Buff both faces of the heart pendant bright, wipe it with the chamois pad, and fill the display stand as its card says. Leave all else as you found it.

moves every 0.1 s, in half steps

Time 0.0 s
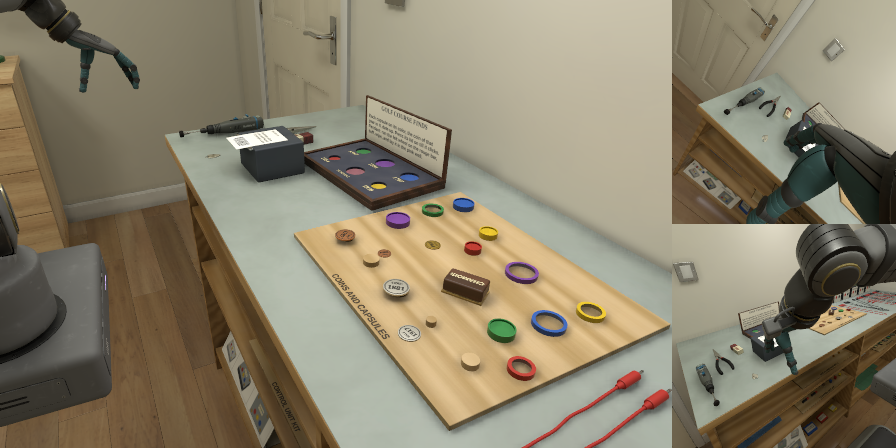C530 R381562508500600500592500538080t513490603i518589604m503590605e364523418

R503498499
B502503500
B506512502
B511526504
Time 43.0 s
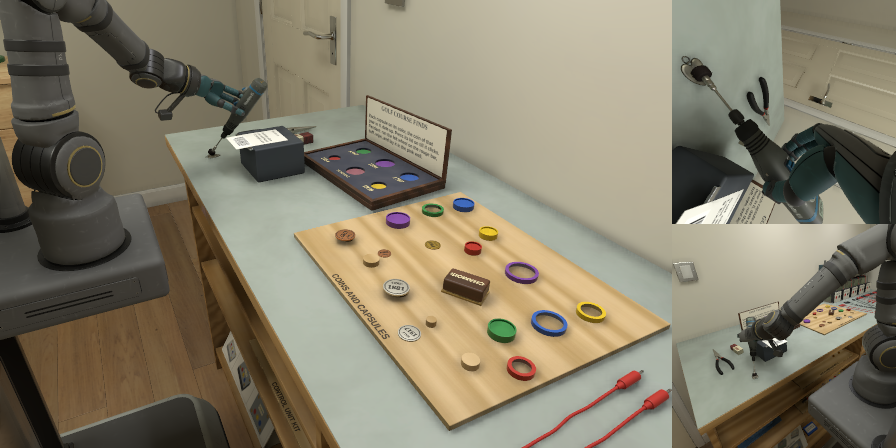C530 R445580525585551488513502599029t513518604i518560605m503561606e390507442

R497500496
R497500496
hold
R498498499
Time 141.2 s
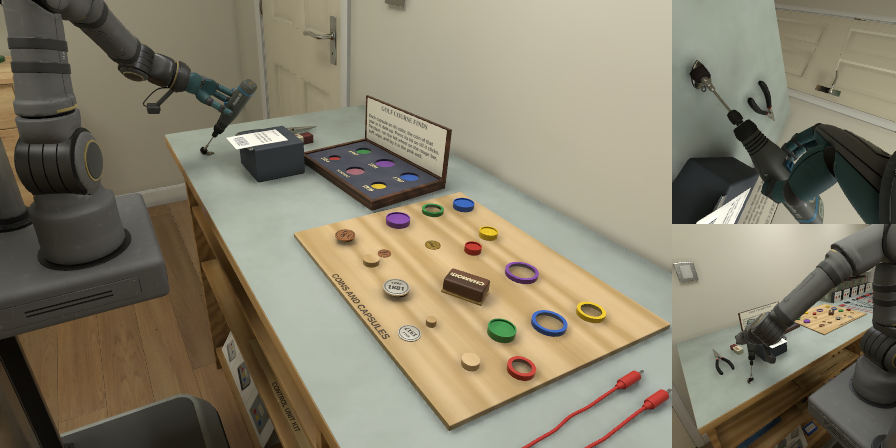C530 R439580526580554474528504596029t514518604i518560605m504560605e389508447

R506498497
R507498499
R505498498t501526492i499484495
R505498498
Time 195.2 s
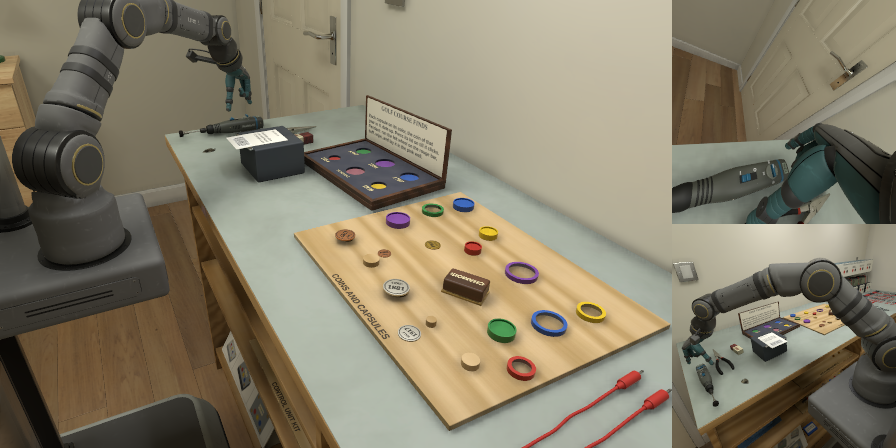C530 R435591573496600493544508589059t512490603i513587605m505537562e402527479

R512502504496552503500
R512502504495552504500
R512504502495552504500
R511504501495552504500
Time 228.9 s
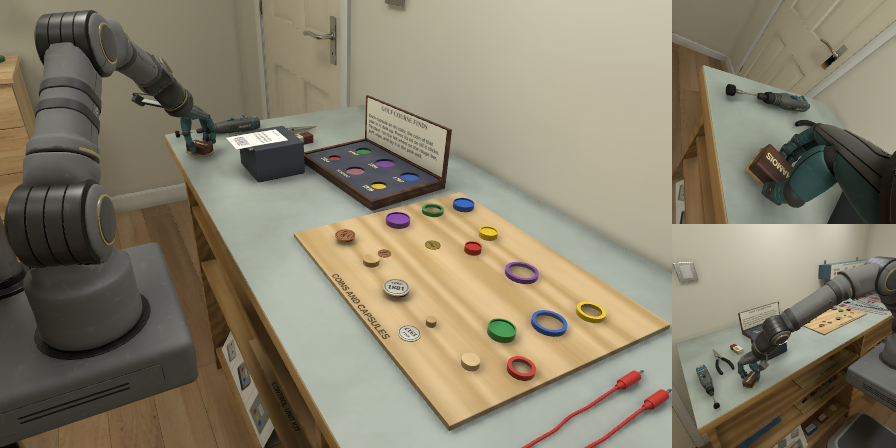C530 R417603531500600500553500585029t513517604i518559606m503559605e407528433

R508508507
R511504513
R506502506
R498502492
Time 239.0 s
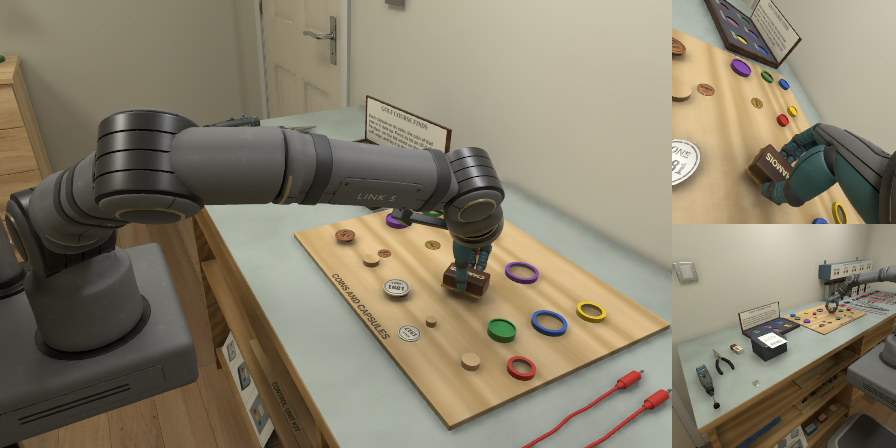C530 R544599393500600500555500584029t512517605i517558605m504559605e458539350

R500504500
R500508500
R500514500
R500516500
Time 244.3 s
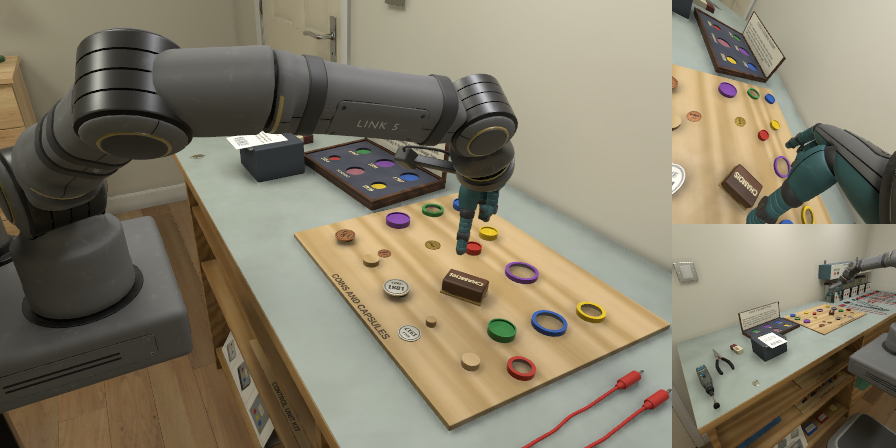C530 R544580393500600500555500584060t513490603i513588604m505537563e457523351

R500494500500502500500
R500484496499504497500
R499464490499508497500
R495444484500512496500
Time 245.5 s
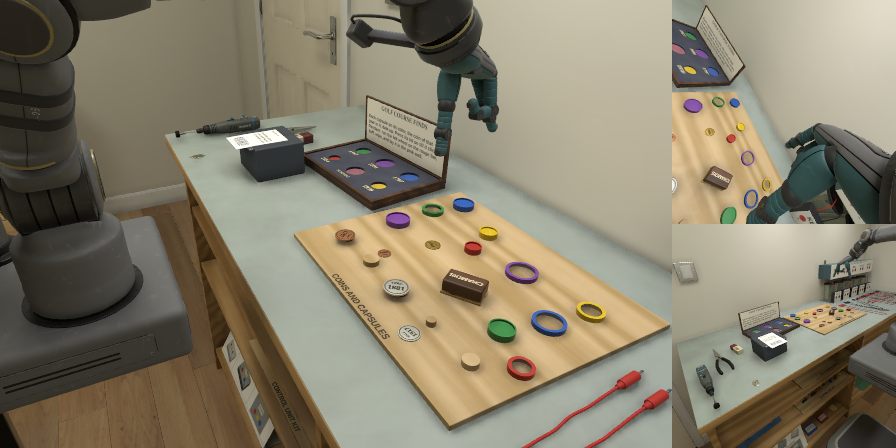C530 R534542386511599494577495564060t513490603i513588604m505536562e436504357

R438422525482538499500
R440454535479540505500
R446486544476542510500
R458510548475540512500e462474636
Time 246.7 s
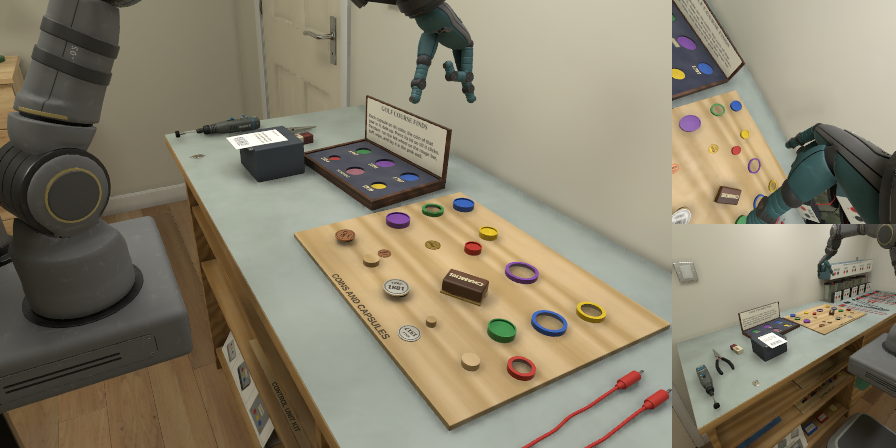C530 R535543415499596474585515550060t513490603i513588604m505536562e435500403

R575626541517486523500e613560502
R571632525525490525500e609566484
R565628510532496524500e605568466
R558616498539498521500e595568452
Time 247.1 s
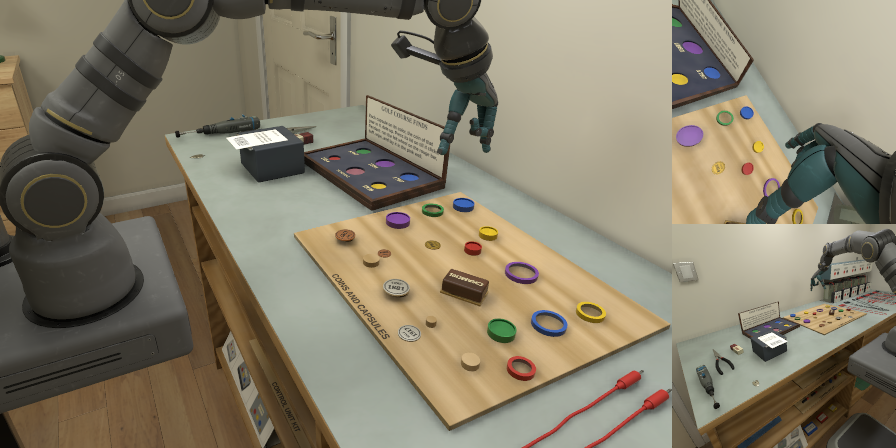C530 R545561420488598483580520556060t513490603i513588604m505536562e453510403

R552602488542502519500e583566440
R548584479544504515500e571564434
R543566471545508513500e560560432
R539550467545510509500e548554433
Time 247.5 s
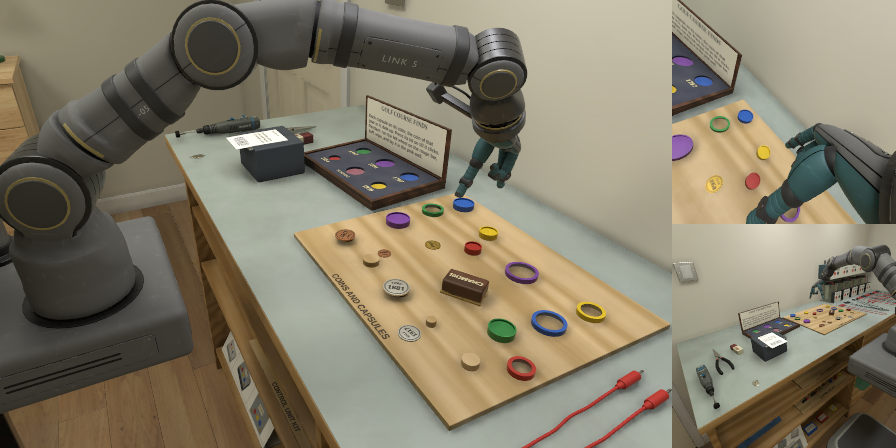C530 R553578418477597510580513559060t513490603i513588604m505536562e466521393

R535536465542510507500e535550437
R531524464538510502500e526542444
R524514468530510500500e521532452
R520510472523508499500e512524461
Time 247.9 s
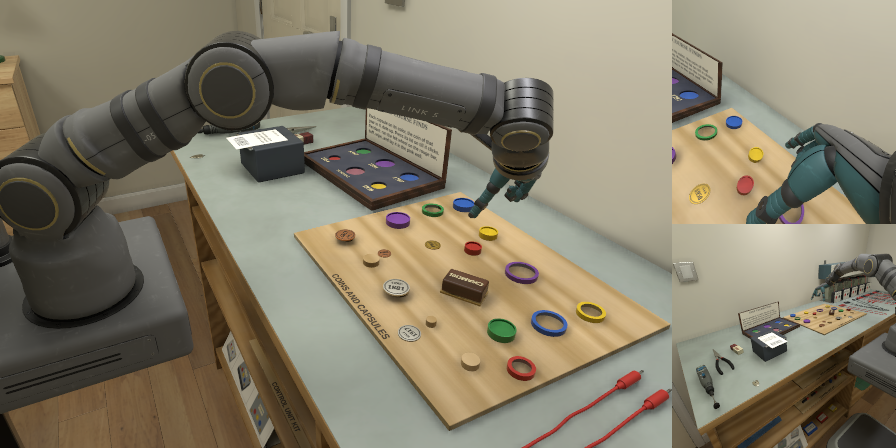C530 R558582413476592530583503556060t513490603i513588604m505536562e471528384

R513504480516506500500
hold
R503500495504502500500
hold
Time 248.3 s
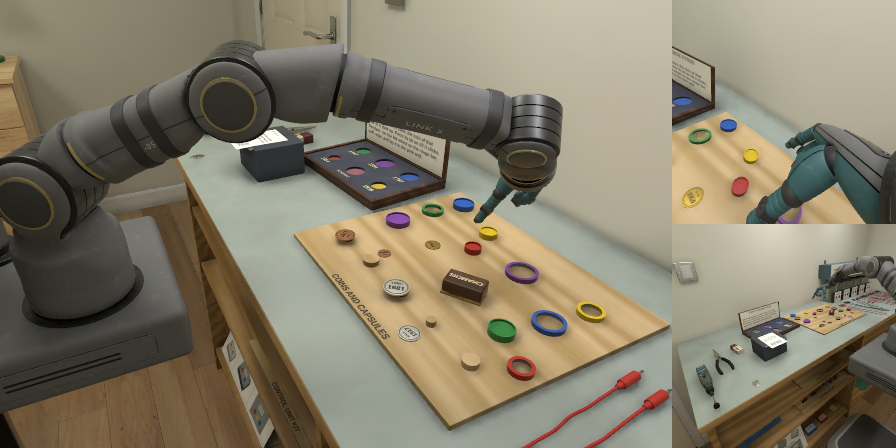C530 R559582411477591535584500554060t513490603i513588604m505536562e472530380

hold
hold
R501530514t500502501i499497501
R504560530t500507501i499492499
R504594539t500510498i499488494
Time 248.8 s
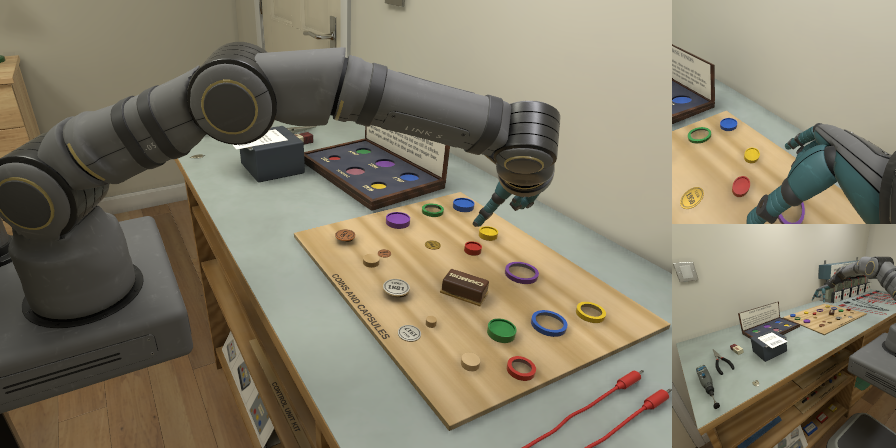C530 R559584412477591536584500554058t513490604i513586605m505536562e472531381

R505600537t500512494i500488489
R503578524i500490488
R499546513i501490492
Rt497498492i501492496
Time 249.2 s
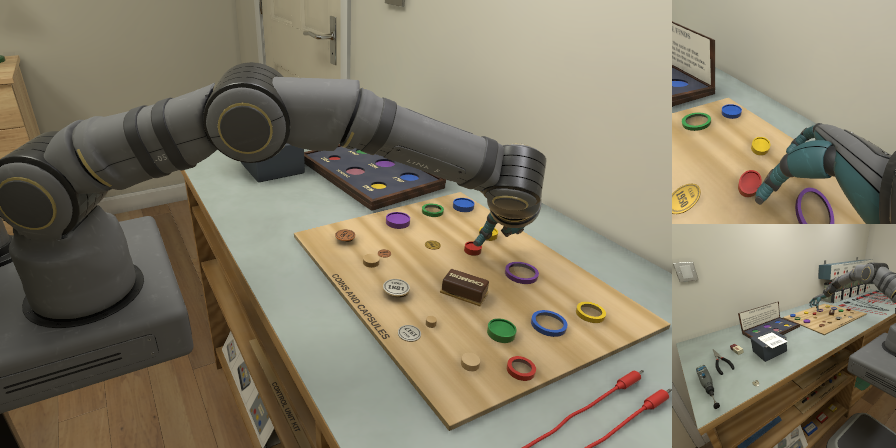C530 R560599417477590536584500554031t514509605i513568593m505536562e475537382

Ri500498499
R500498500t499499488i500497500
Rt499506492
Rt500502499
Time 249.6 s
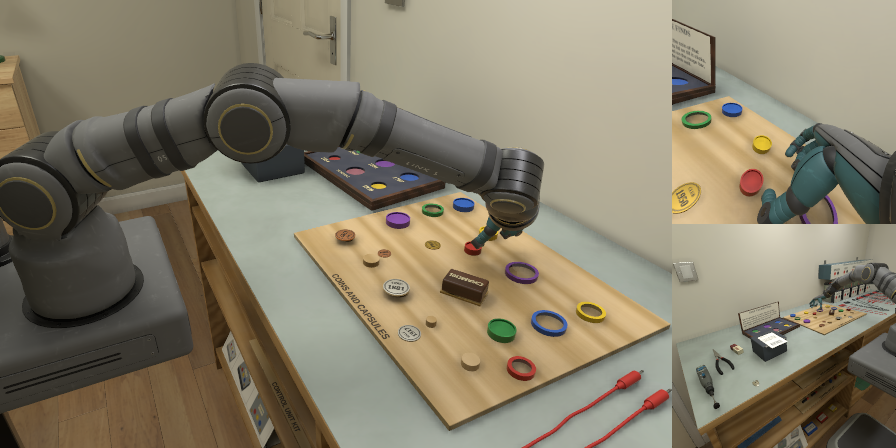C530 R560599418477591536584500554030t513507595i513564592m505536562e475537382

Rt500499499 B498500500
Rt500502498 B491500500
B486500501
Rt500504498 B488500501
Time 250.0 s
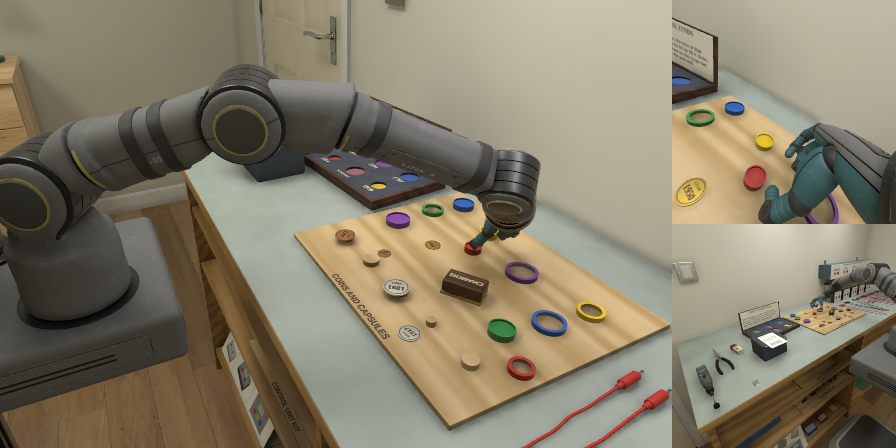C530 R557599417477591536584500554025t513511591i514562592m505536562e472537381

Rt500504499
Ri500497499
Rt500499500i500500499
Rt501500500i500501500
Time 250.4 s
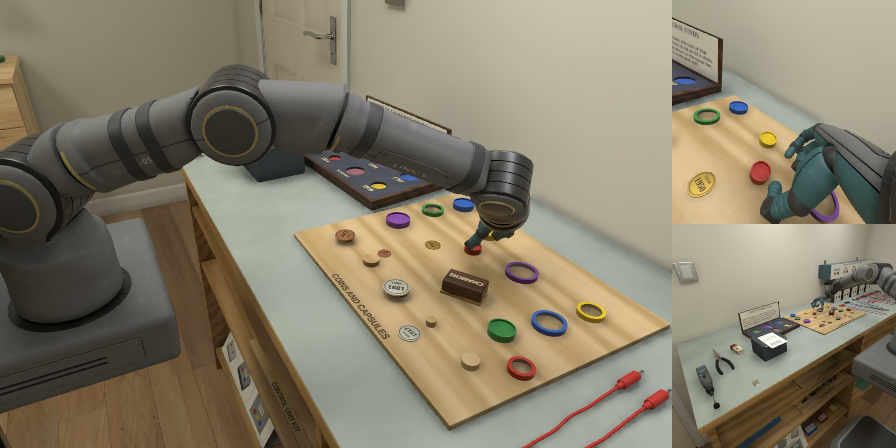C530 R556599416477591536584500554021t513514590i514561591m505536562e471537381

Rt501501500
Rt500502500
hold
hold
R489510517t500501500
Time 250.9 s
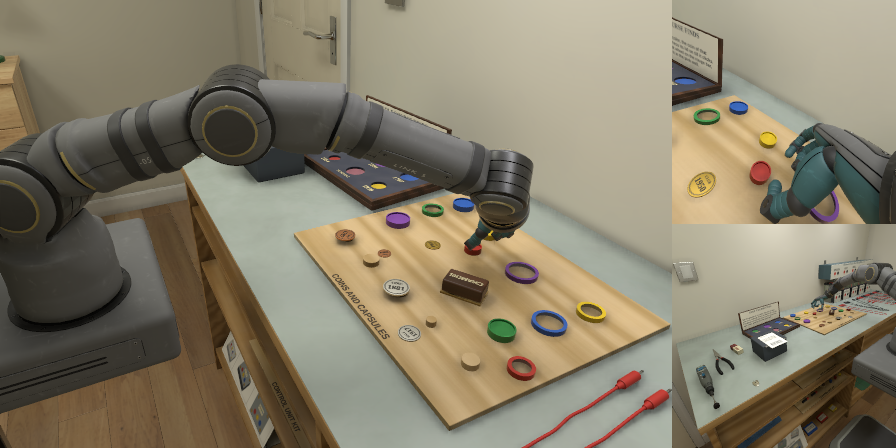C530 R556599416477591536584500554021t513515590i514563592m505536562e471537381

R478520531t500503499i500497499m500500499
R478528531t500502500i500499500m500501500
R485530519t500502500i500498500
R494524506t500500501i500500501m500500501
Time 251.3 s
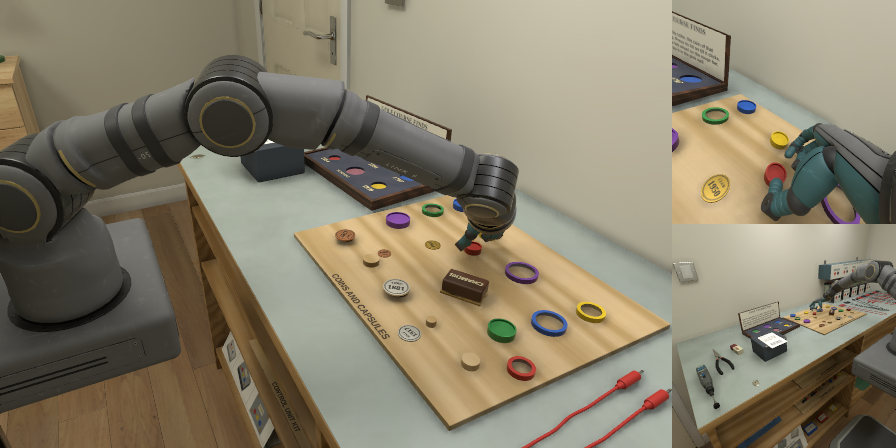C530 R553602420477591536584500554019t513517590i514561591m505537562e470535382

hold
R500508500
R500502500
Rt501503499i501497499
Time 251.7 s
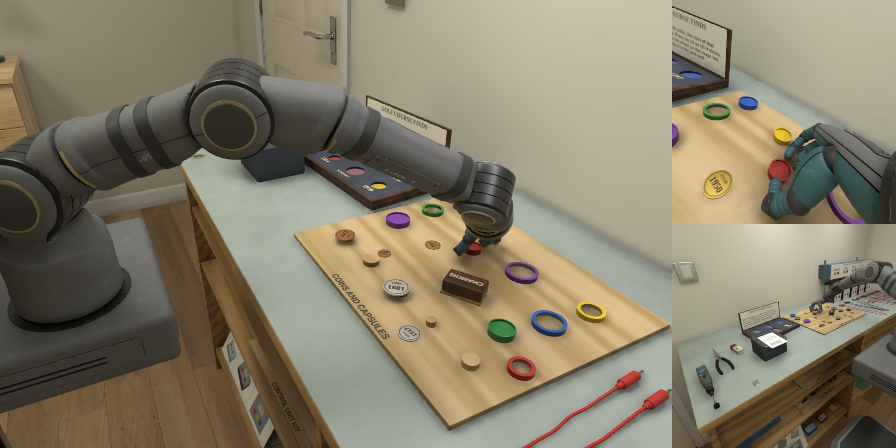C530 R553605420477591536584500554019t513517591i514561592m505537563e470535382

Rt501505499i501494499
hold
Ri500497500
Rt500501500i499500500
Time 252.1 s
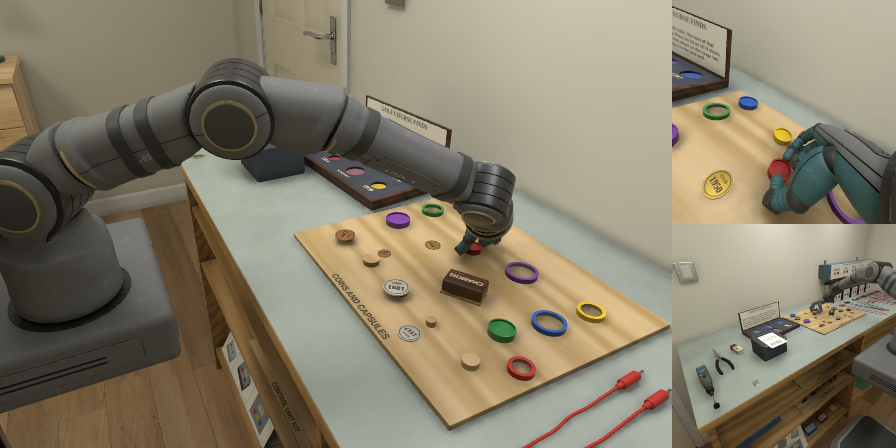C530 R553605421477591536584500554012t514521590i515557591m505537563e470535382

Rt500499499i500498499m500500499
Rt500501499i501496498m500500497
Ri501496499
R500498500t500503499i501496499m500500497
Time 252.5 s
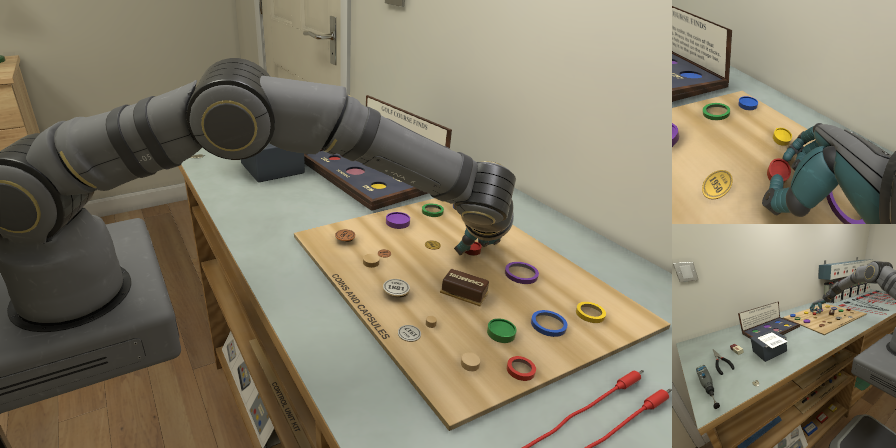C530 R553605421477591536584500554013t514521590i515556591m505537561e470535382

R500492500t500503499m500500497
R497484505
R477476538i500495499m500500497
R455470573
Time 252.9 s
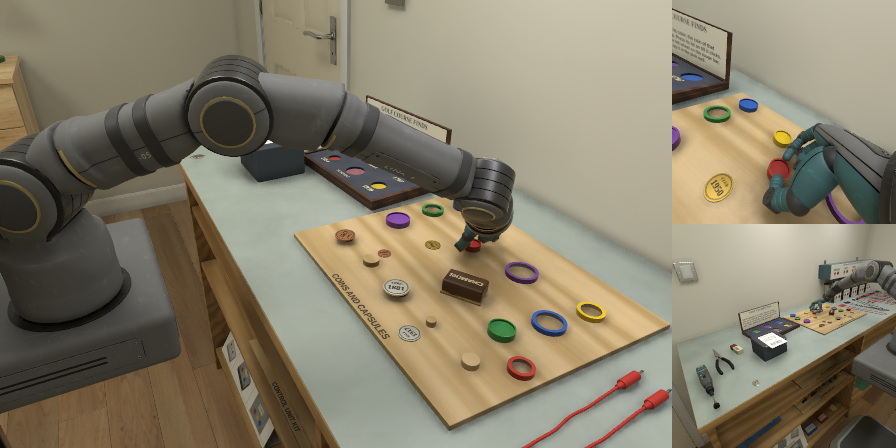C530 R552603421477591536584500554012t515521591i515556592m505537557e470534382

R435474606
R426480622i501495498m500501498
R423486624
R422490626
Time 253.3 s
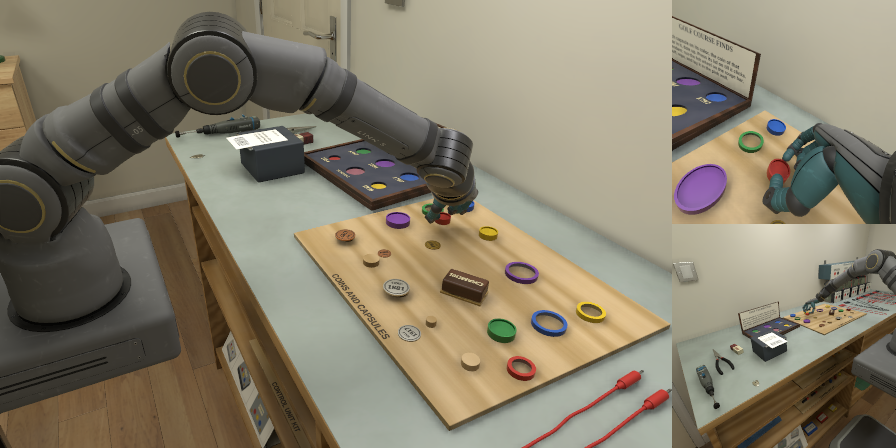C530 R542600439477591536584500554012t515521591i514556592m505537555e464524388

R422492626
R423492627
R423494627
R423496627
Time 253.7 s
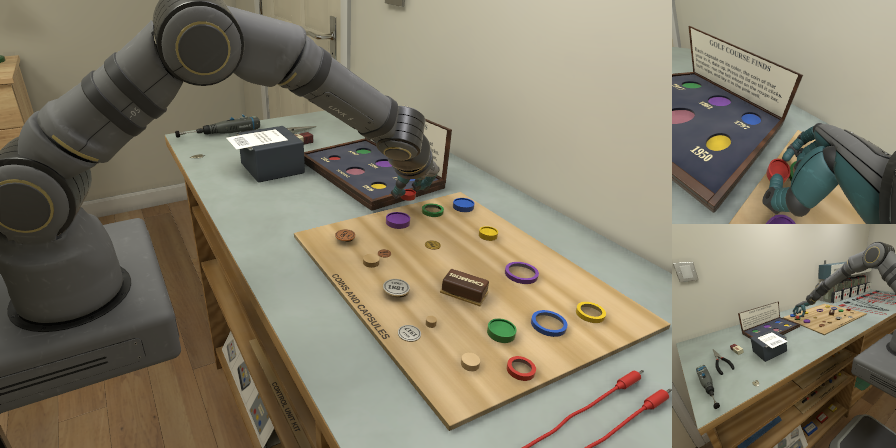C530 R531599457477591536584500554012t515521591i514556592m505538554e459518395

R423496627
R423498627
R423498627
R424498625
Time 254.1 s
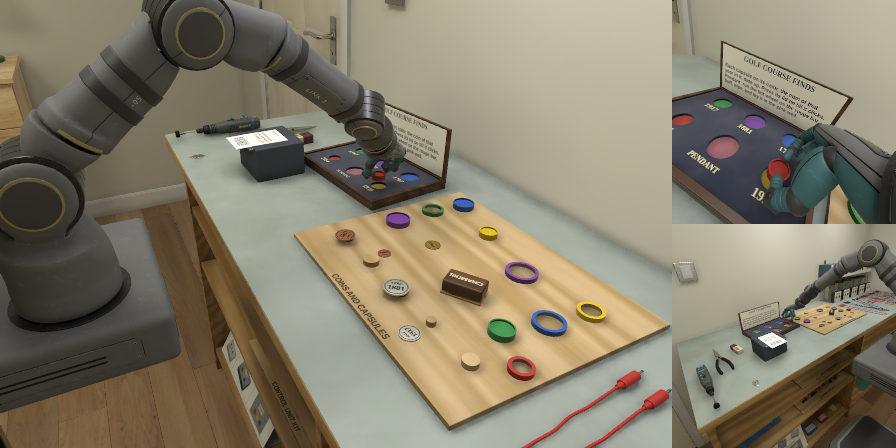C530 R519598477477591535584500554012t515521591i514556592m505538554e454517405

R424498625
R425500623
R429502616
R437504602
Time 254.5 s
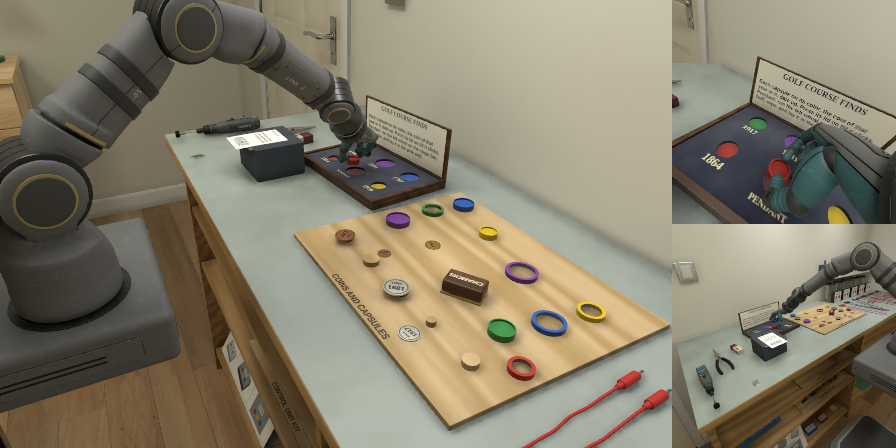C530 R505599499477591535584501554012t515521591i514556592m505538554e448519417

R450506578
R466508554
R482506529
hold
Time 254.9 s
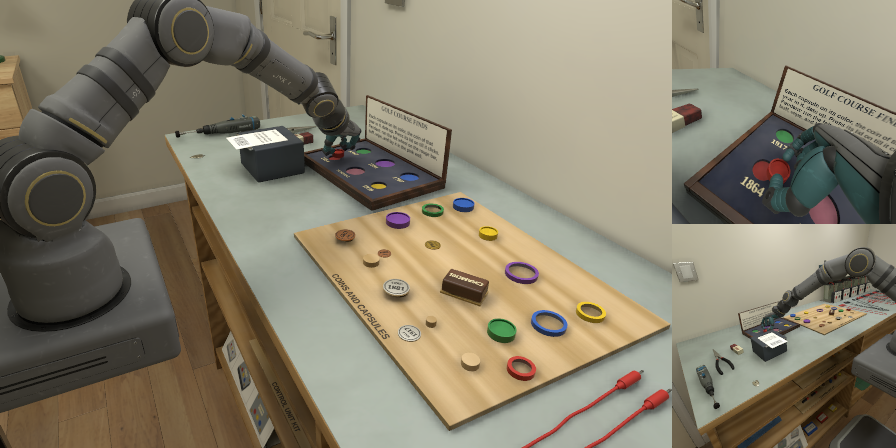C530 R499600510477591535584500554012t515521591i514556592m505538554e443522425

hold
hold
R501498498
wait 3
R502498496
hold
hold
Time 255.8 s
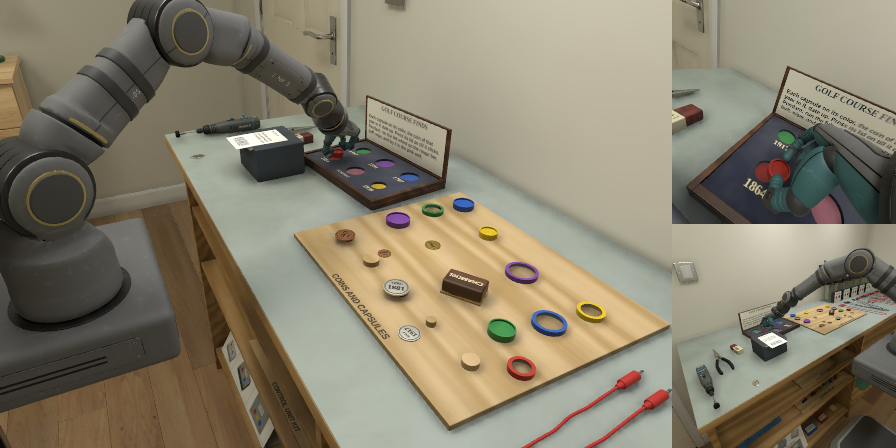C530 R498600511477591535584500554012t515521591i514556592m505538554e443522425

hold
hold
R491504509
R483508518
R485510519
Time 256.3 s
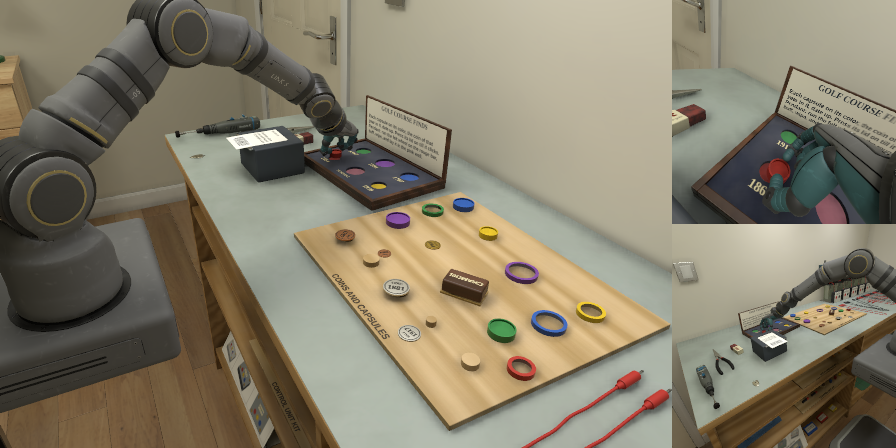C530 R497601512477591535584500554012t515521591i514556592m505538554e443522426

R492510514t499502499i501495497
R502508505
R505508503
R504508500
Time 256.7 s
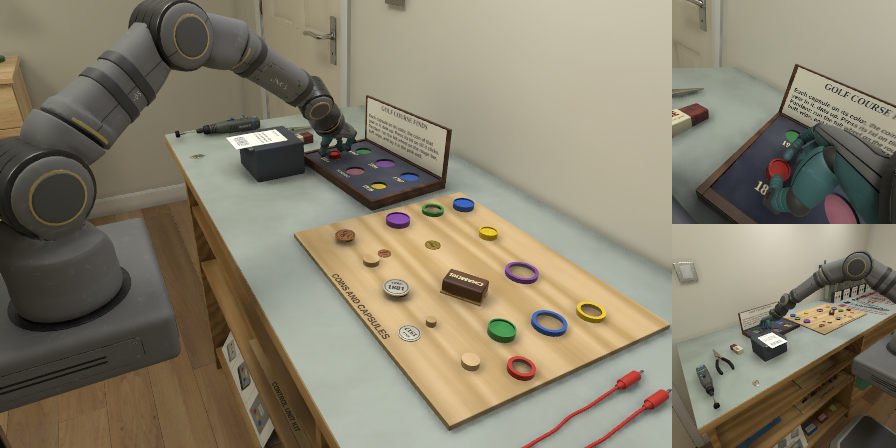C530 R497602514477591535584500554013t514521591i515556591m505538554e442524427

R503506499
R501506498
Ri500496499
R501502498t500501500i500499500
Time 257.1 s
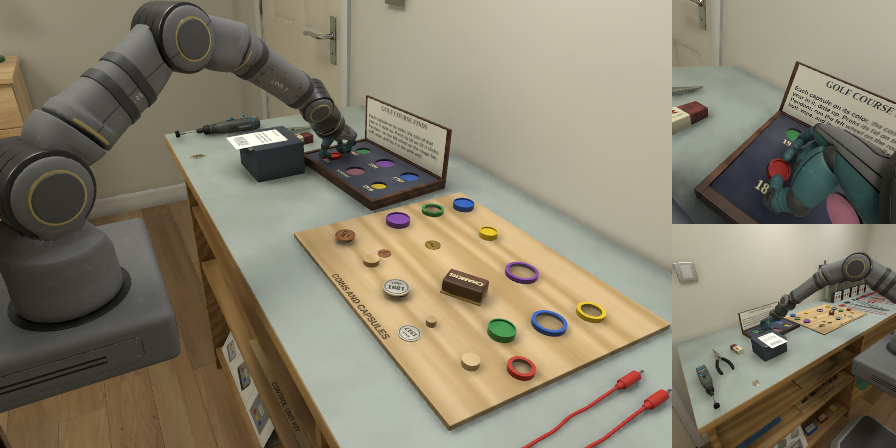C530 R497603514477591535584500554013t514521591i514556592m505538554e443525427

Rt500499500i500501500
Rt500498500
Rt500497500i500503500
Rt500499500m500499503
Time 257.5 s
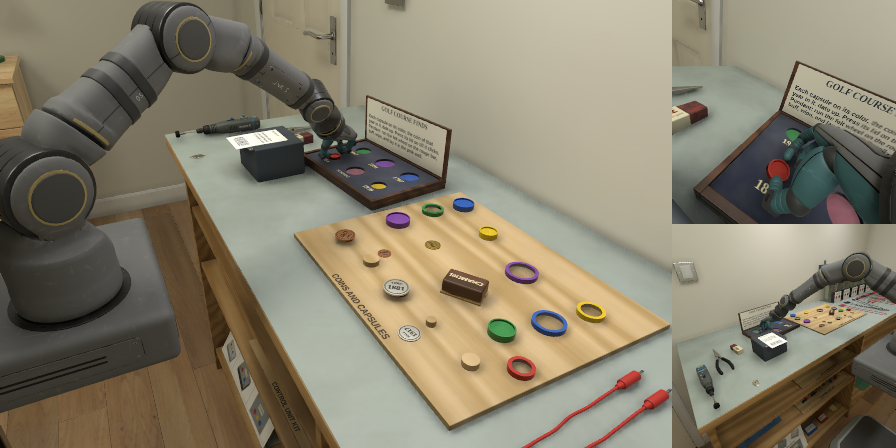C530 R497603514477591535584500554016t514519591i514558592m505538554e443525427

Rm500499505
Rm500499506
Rm500500505
hold
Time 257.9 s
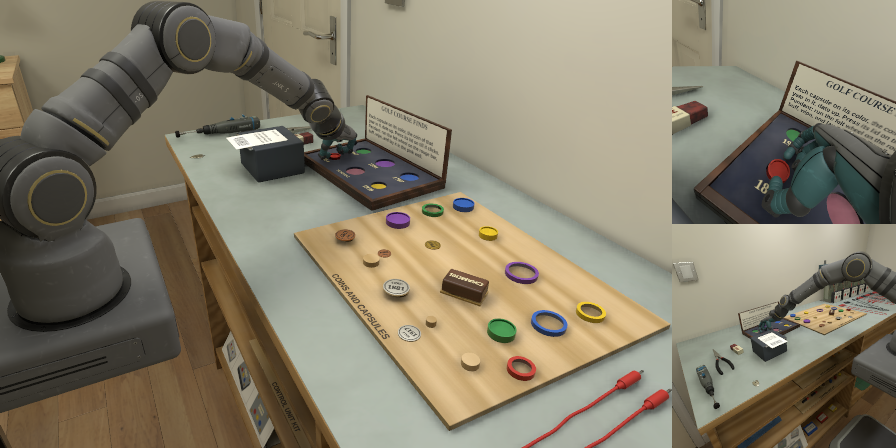C530 R497603514477591535584500554015t514519591i514559592m505537561e443525427

hold
R501490498m500500501
R504482493t500498500i500503500
R525474466500504500500t499494500i499506500
R551474432500510500500
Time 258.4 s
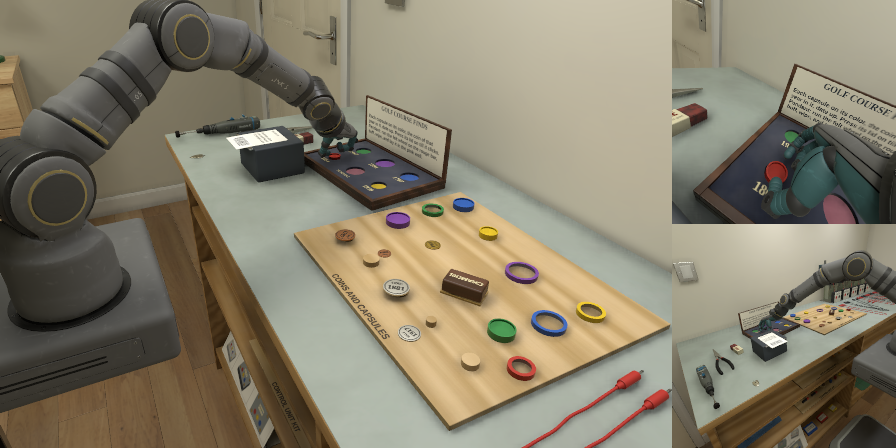C530 R497602513477591535584500554019t514517591i514561592m505537562e443524427

R574478404500514500500
R583486390502514501500e532472442
R585490387500512500500
R585492387500510500500
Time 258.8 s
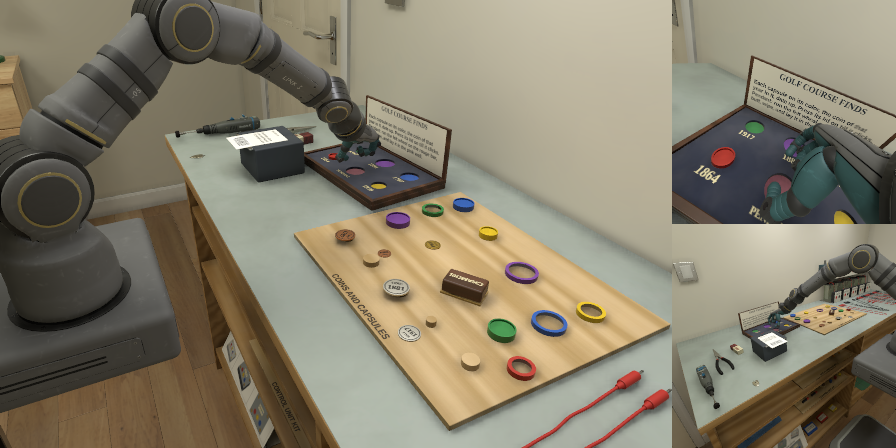C530 R510599497480590538588500548024t513514591i513565592m505537562e448519418

R584494389500510500500
R585496387500510500500
R585496387500510500500
R585498387500510500500
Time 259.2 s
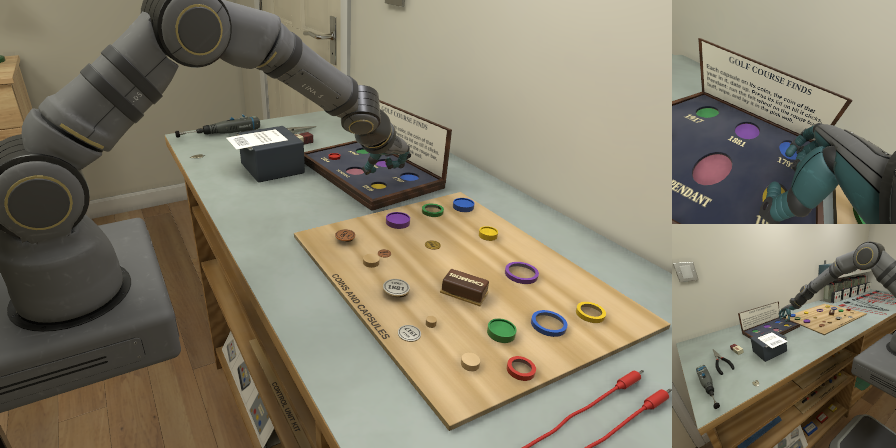C530 R521598482481590538590500543024t513514591i513565592m505537562e453518409

R584498389500510500500
R585498387500510500500
R585498387500510500500
R585498387500510500500
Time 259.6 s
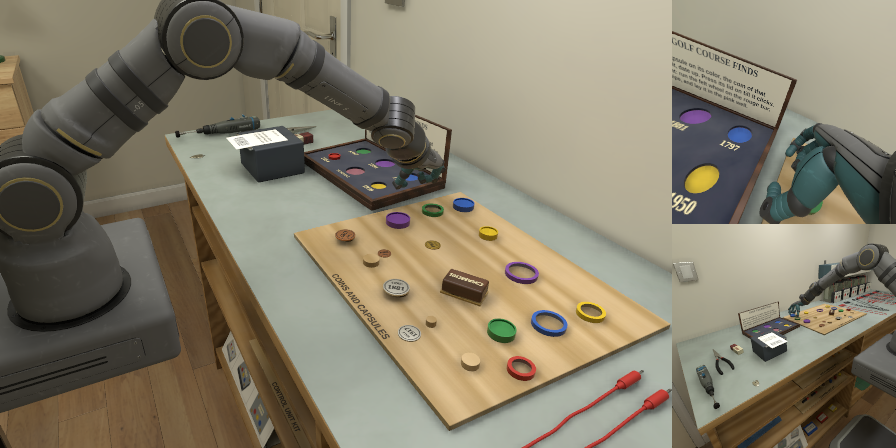C530 R537598462484590540593500538024t513514591i513565592m505537562e459520401

R584500389500510500500
R584500389500510500500
R584502389500510500500
R584504389500512500500
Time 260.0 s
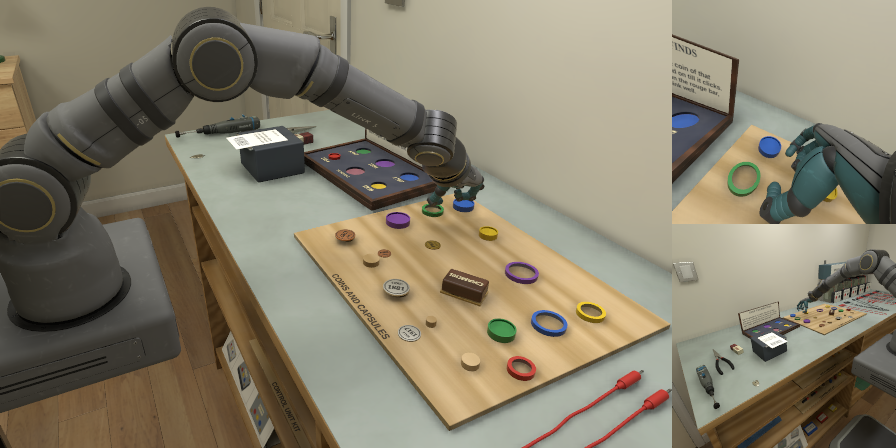C530 R548598447486590540594500534024t513514591i513565592m505537562e464525395

R577504397500516500500
R568506410500518500500
R550506434501514498500
R534506455501510498500
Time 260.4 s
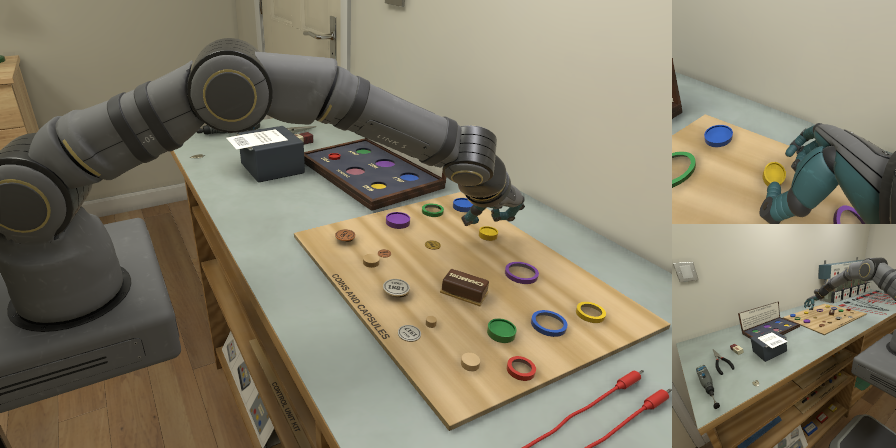C530 R561599430489590542597500525024t513514591i513565592m505537562e469532390

R518504476501506498500
hold
hold
hold
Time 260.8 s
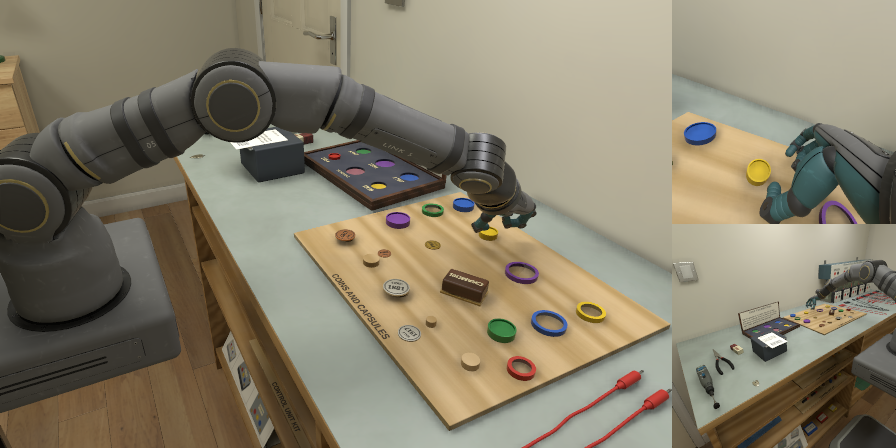C530 R564599426491590542597500522024t513514591i513565592m505537562e469534389

hold
hold
hold
R499500502
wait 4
R493508521497500501500t500502499i500498499
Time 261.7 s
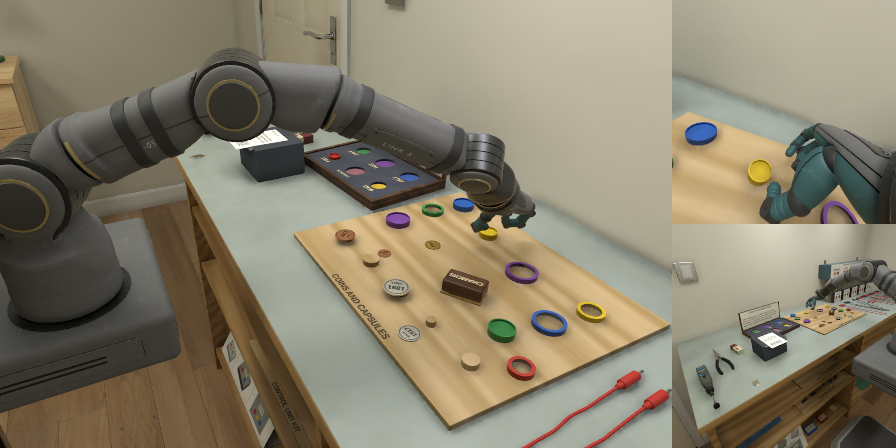C530 R564600427491590542597500522024t513514591i513565592m505537562e469534389

R488516539t500504499i500496499m500500498
R489526542t500501500i500499500m499500500
R493528526t500503500i500497500m500500499
R498524508t501499500i500501500m500500501
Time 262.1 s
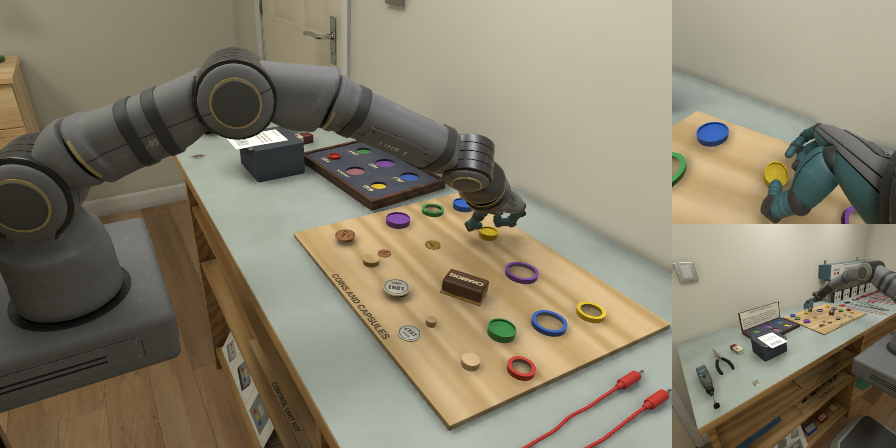C530 R562602432490591541597500523021t513516590i514562591m505537561e469534392

R500516500i500501500
Rt500499500
hold
hold
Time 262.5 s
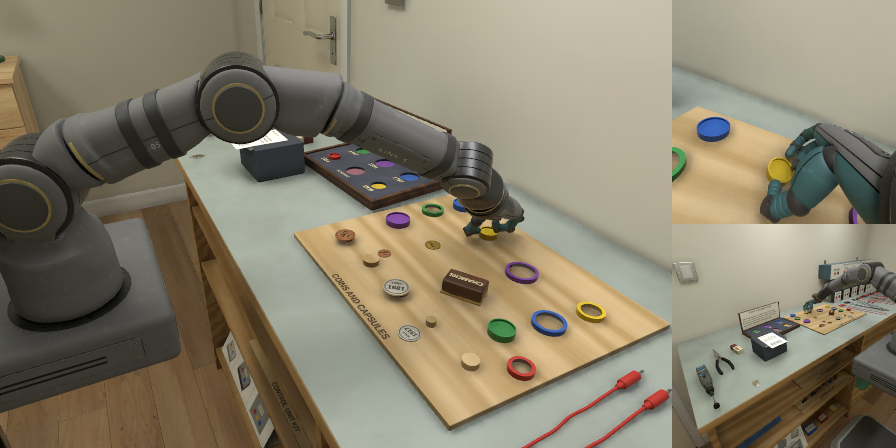C530 R562605432490591541597500522021t513516590i514563591m505537562e470535392

Rt500503500i500498500
Rt501505500i501495500
hold
Ri500496500
Rt500498500i500499500
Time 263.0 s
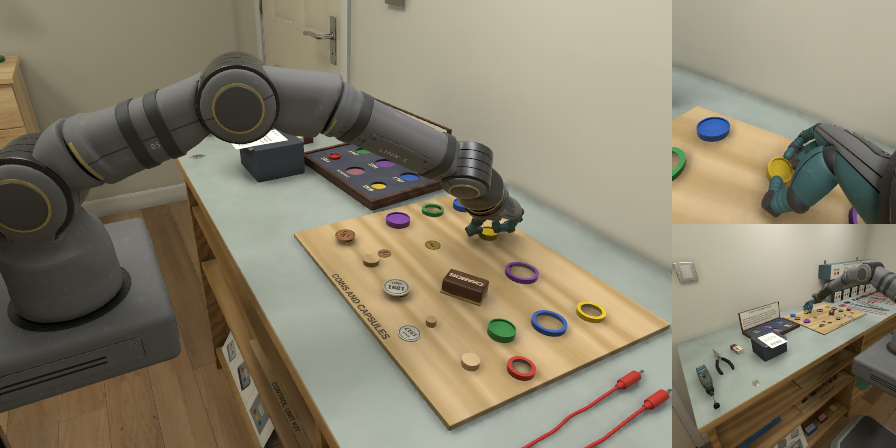C530 R562605432490591541597500522015t514520591i514559591m505537562e470535392

Rt499501499i500498499m500500499
Rt500503499i501496499m500500497
hold
R500498500m500500497
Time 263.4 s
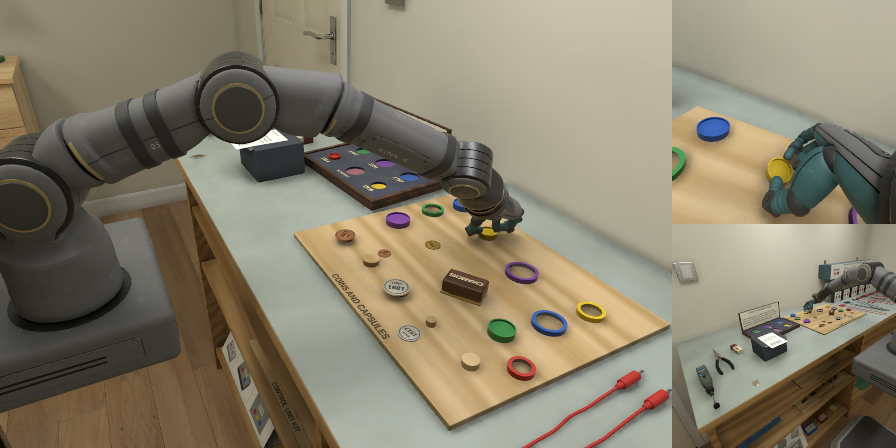C530 R562605432490591541597500522015t514519591i514558591m505537560e470535392

R500492500t500504499i500495499m500500497
R495484504
R475474525m500500497
R447468551
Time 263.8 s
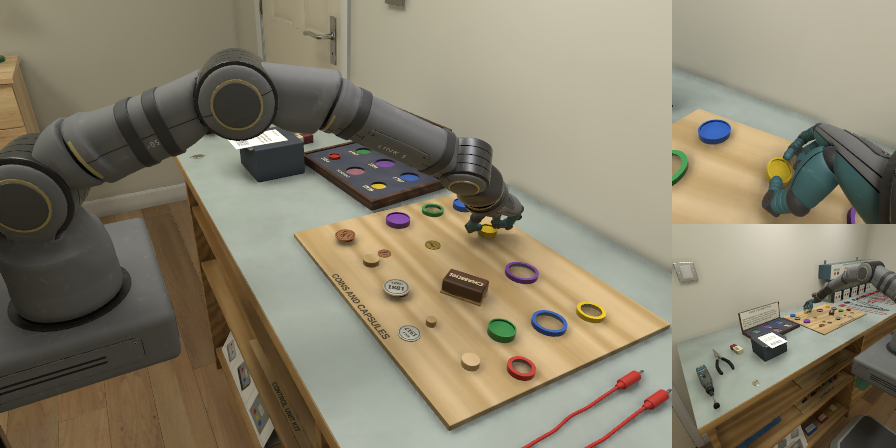C530 R561603433490591541597500522015t514519591i514558592m505537557e469533392

R426470573
R413476584m500501498
R409484587
R408490589
